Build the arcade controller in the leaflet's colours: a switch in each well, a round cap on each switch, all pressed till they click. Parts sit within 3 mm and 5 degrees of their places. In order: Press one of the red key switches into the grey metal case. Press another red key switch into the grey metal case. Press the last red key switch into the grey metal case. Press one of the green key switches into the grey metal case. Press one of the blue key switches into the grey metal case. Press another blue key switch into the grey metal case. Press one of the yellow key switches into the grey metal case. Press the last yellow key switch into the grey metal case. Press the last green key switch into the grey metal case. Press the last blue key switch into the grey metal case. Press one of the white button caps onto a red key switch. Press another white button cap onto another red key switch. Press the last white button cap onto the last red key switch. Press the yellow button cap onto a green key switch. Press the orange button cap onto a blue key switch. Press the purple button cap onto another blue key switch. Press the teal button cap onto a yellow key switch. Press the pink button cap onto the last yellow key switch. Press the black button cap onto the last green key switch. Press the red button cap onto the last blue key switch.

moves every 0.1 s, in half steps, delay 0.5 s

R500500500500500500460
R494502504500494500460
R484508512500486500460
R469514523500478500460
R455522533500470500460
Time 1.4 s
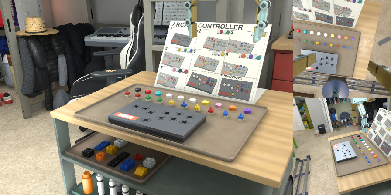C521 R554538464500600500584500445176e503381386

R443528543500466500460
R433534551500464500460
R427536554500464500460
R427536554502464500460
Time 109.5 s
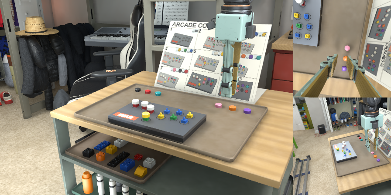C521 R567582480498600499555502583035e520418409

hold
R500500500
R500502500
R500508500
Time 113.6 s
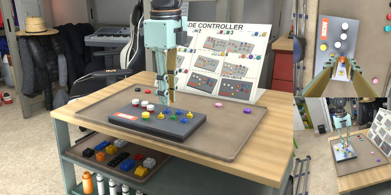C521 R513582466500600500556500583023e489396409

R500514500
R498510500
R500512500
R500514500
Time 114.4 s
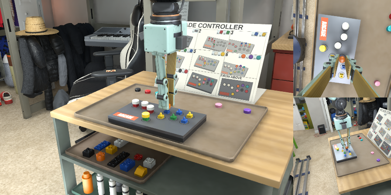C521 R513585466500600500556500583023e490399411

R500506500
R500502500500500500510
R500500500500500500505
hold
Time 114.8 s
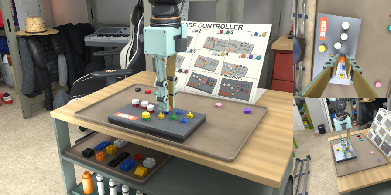C521 R513586466500600500556500583023e491400411

hold
R500496500
R500486500
R504476500500500500507
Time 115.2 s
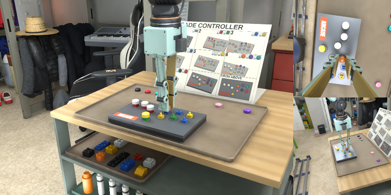C521 R513586466500600500556500583024e491400411

R526472505
R552474509
R576482512
R590492512
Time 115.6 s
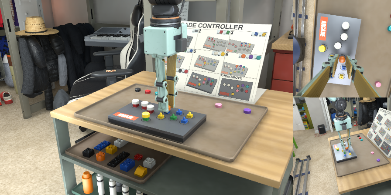C521 R513586466500600500556500583028e490399411

R596500514
R598502514
R598502514
R598502514
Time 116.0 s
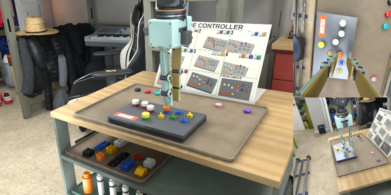C521 R519581467500600500555500583035e493397408

R596502514
R596500514
R596502514
R594504514
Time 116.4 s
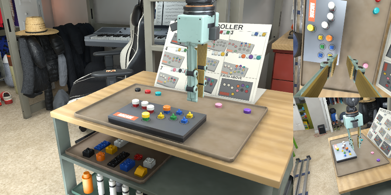C521 R539579469499600499556501583035e505402406

R582516512
R562526509
R538534505
R518532504
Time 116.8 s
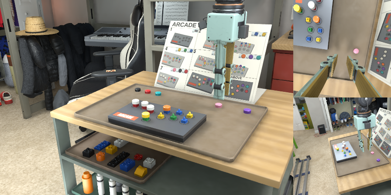C521 R560579472498600499555502583035e517409405

R506524502
R500514502
R498504500
hold
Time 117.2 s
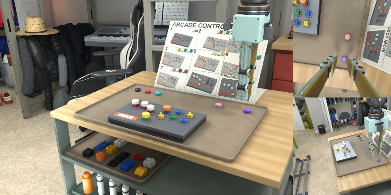C521 R578582474498600499556502583035e527419405

hold
hold
R500508500
R500518500
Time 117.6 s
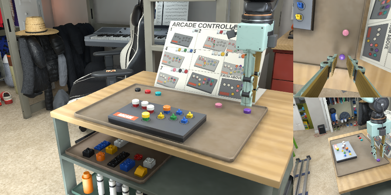C521 R581588475499600500556501583035e529423406

R500526500
R500526500
R500522500
R500518500
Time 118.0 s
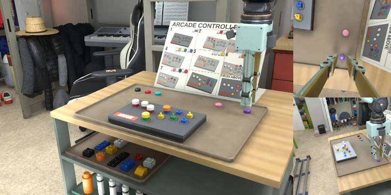C521 R581588475500600500556500583035e528423406

R500510500
hold
hold
R500500500500500500465
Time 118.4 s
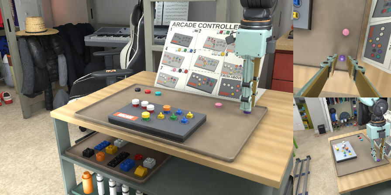C521 R581593475500600500556500583035e529426407

hold
hold
hold
hold
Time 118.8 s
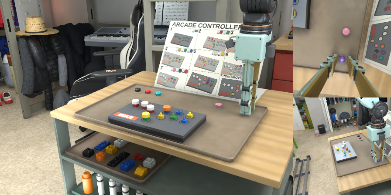C521 R581595475500600500556500583035e530428408

hold
hold
hold
R500486500
R498470500
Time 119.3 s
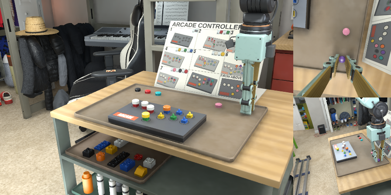C521 R581595475500600500556500583023e530428408

R490448498
R476438495
R448442489
R422456482
R406478480
R398492478
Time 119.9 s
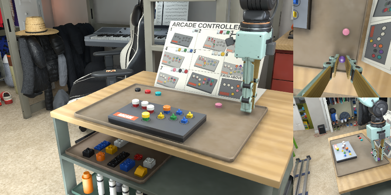C521 R580592475500600500556500583023e529425407

R398502478
R398502476
R400500478
R400500478
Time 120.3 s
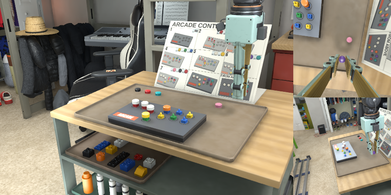C521 R570580473501600501556499583023e521412404

R410502480
R424504482
R446510489
R464512493
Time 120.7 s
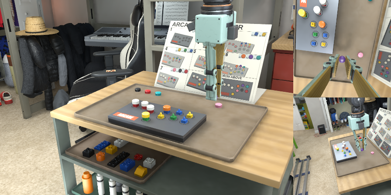C521 R550579469501600501556499583023e509402404

R480512496
R492510498
hold
R500502500
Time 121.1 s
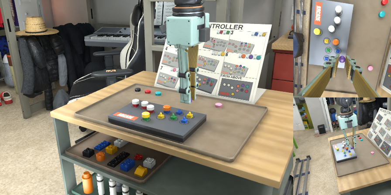C521 R528580464501600501556499583023e498397405

hold
hold
R500506500
R500512500
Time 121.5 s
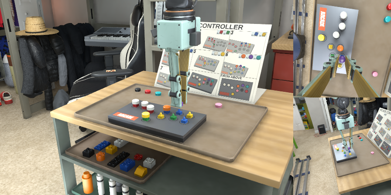C521 R522582463500600500555500583023e496397407

R500516500
R500514500
R500512500
R500512500
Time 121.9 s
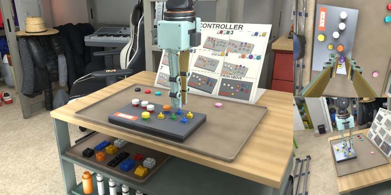C521 R522582463500600500556500583023e496397407

R500512500
R500512500
R500512500
hold
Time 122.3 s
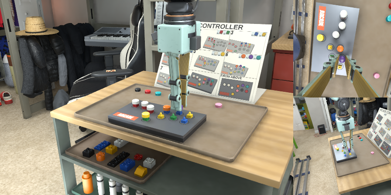C521 R522585463500600500556501583023e497399408

hold
R500506500
R500502500500500500510
R500500500500500500505
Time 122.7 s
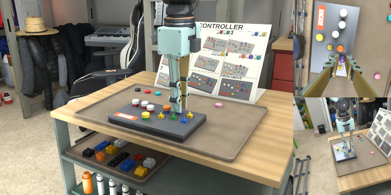C521 R522586463500600500556500583023e497400409

hold
hold
hold
hold
R500498500
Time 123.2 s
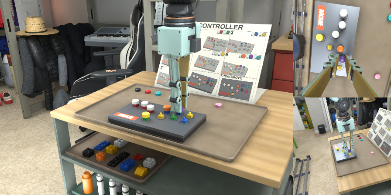C521 R522586463500600500556500583025e497400409

R500486500
R498474504500500500507
R491470528
R485476558
R478486582
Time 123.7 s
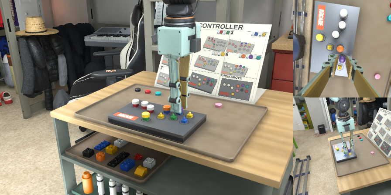C521 R522586463500600500556500583028e497400409

R476494594
R474502599
R474500601
R474500601
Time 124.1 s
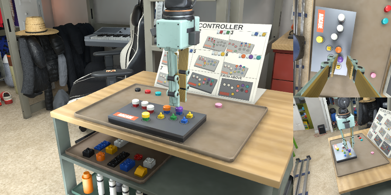C521 R521581467500600500556500583035e495398408

R474502601
R474504601
R474506597
R478514586
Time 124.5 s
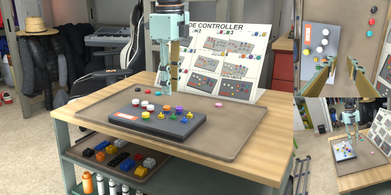C521 R516580488500600498556502583035e490405415

R483526568
R489534544
R496536522
R498526506
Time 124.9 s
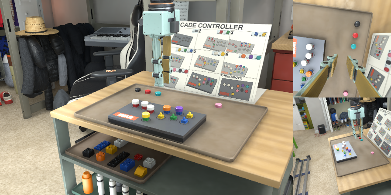C521 R511579510500600498556502583035e485417425

R500516502
hold
hold
hold
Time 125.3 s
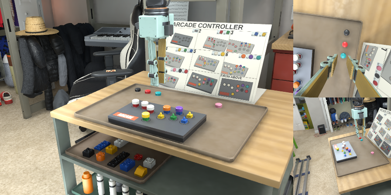C521 R508585523500600498556502583035e482430433

R500508500
R500518500
R500526500
R502526500
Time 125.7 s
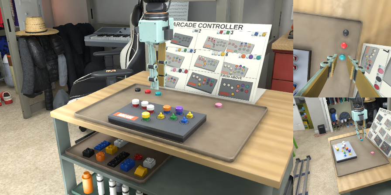C521 R508588523500600499556501583035e482432434

R502522498
R500518498
R498510500
hold
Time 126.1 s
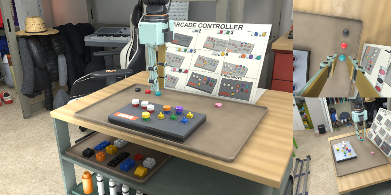C521 R508590523500600500556500583035e482433434

R500500500
R502500500500500500465
hold
R500500500
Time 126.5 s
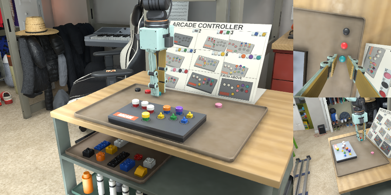C521 R508595523500600500556501583035e483436435

hold
hold
hold
hold
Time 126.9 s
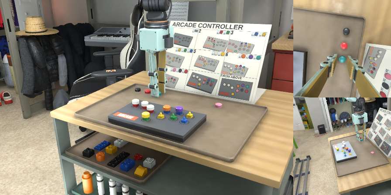C521 R508595523500600500556501583035e483436435

hold
R500486500
R500470498
R502450490
R509440476
R519440450
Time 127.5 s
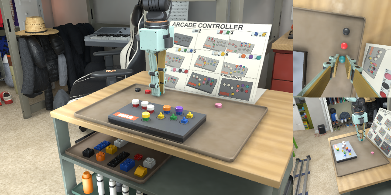C521 R508595523500600500556501583023e483436435

R528454427
R532478411
R532492405
R534500403496500500500
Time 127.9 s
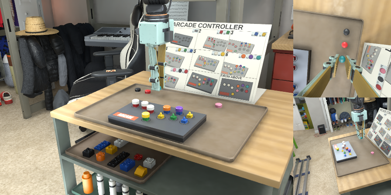C521 R508588522500600500556500583023e482431433

R534500403
R534500403
R534502403
R536500403
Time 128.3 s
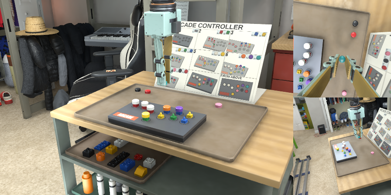C521 R514579505500600502556499583023e485415424

R534500405
R530502415
R526506429
R519508448
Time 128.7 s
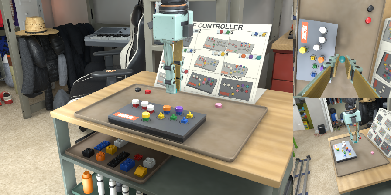C521 R521579484500600502556498583023e491404414

R513510464
R506514482
R502512492
hold
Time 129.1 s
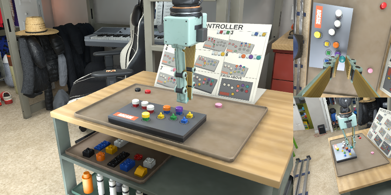C521 R528580464500600502556499583023e498397405

hold
hold
hold
R500506500
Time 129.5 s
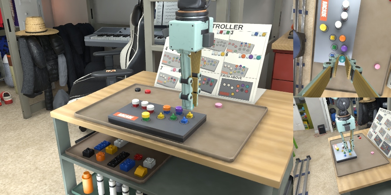C521 R530582457500600500556500583023e502396403

R500514500
R500516500
R500512500
R500510500
R500512500
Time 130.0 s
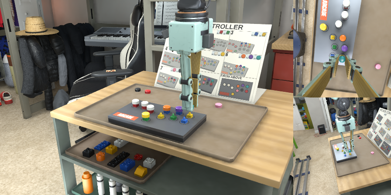C521 R530582457500600500556500583023e501396403

R500512500
R500512500
hold
hold
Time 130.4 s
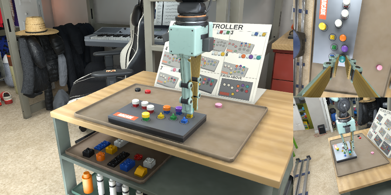C521 R530585457500600500556500583023e502398405

R500506500
R500502500500500500510
R500500500500500500505
hold
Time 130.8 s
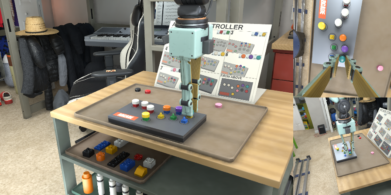C521 R530586457500600500556500583023e503399405

hold
R500498500
R500488500
R502476504
R516470518
R531472535500500500507
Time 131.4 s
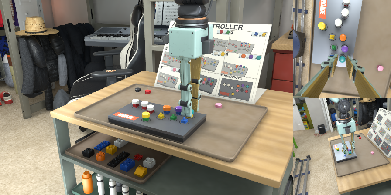C521 R530586457500600500556500583029e503399405

R549482553
R557492563
R563502567
R563502567
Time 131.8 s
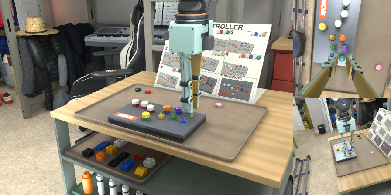C521 R531583457500600500556500583028e502398404

R561502569
R559506567
R551518557
R541530543
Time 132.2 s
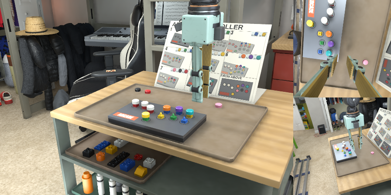C521 R542579469499600499555501583035e505401405

R525534527
R512532514
R504522504
R502512502
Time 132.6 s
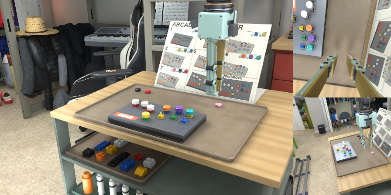C521 R555580483499600498555502583035e512413410

R500504500
R500502500
hold
hold
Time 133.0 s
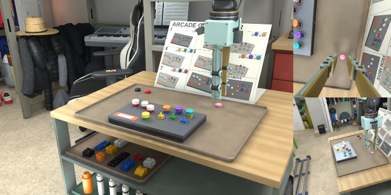C521 R560587489499600499555501583035e515423414

R500508500
R500518500
R500526500
R500526500
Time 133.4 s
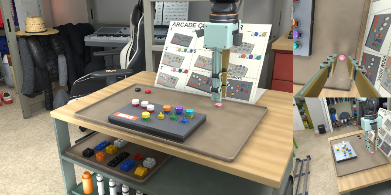C521 R560588489500600500556500583035e515423415

R500522500
R500516500
R500510500
hold
